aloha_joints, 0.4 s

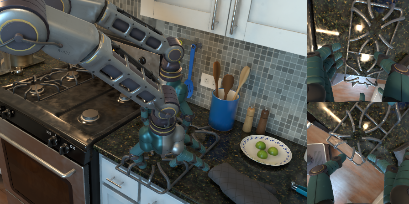R joints -11 65 -5 71 8 39 6, 847 74 101, 8 36 -93, 100 -8 5, 82, tips 0 -60 232, 37 164 207, 0 51 235, -37 164 207. L joints -4 70 -26 50 -2 57 140, 922 315 115, 5 11 -99, 81 -58 -2, 122, tips 0 77 232, 37 -74 234, 0 -74 235, -37 -74 235. Torso joints 275. Camera 639 -855 877, 16 86 -48, 99 -15 6
[-0.076, 1.214, -0.459, 0.865, -0.030, 1.002, 2.447, 0.61, 0.000, 0.077, 0.232, 0.037, -0.074, 0.234, 0.000, -0.074, 0.235, -0.037, -0.074, 0.235, -0.186, 1.140, -0.087, 1.238, 0.136, 0.682, 0.107, 0.41, 0.000, -0.060, 0.232, 0.037, 0.164, 0.207, 0.000, 0.051, 0.235, -0.037, 0.164, 0.207, 0.275]

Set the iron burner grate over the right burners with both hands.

[-0.083, 1.313, -0.444, 0.696, -0.019, 1.067, 2.464, 0.61, 0.000, 0.077, 0.232, 0.037, -0.074, 0.234, 0.000, -0.075, 0.235, -0.037, -0.075, 0.235, -0.184, 1.145, -0.086, 1.237, 0.136, 0.679, 0.104, 0.38, 0.000, -0.056, 0.232, 0.037, 0.164, 0.206, 0.000, 0.049, 0.235, -0.037, 0.165, 0.207, 0.275]
